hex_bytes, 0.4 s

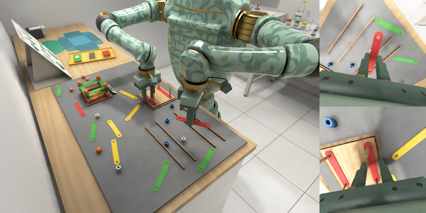R -62 517 707, 0 100 0, -82 0 -58, 30. L 92 422 454, 0 100 0, -42 0 -91, 17. Base. Camera 550, -1 63 78, 100 2 0

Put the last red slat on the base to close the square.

7D784F5A1800800800BA66BF6C68078067FF61AE88800800800
